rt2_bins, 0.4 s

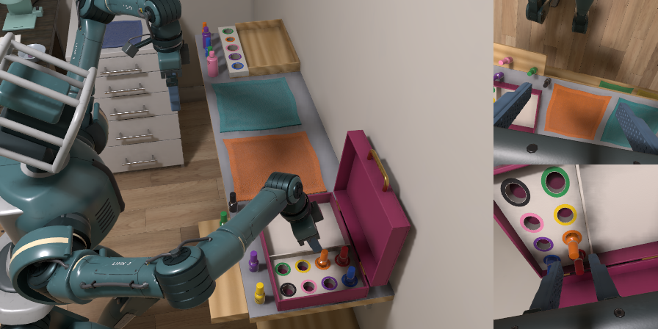R 595 -159 920, 38 0 -92, 0 100 0, 34. L 317 154 1155, 0 0 -100, 0 100 0, 110. Base. Camera 318 -872 1910, 12 70 -70, 99 -17 -1

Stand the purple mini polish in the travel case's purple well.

0 66 140 129 128 128 128 166 128 128 128 128 128 128 0 128 128 128
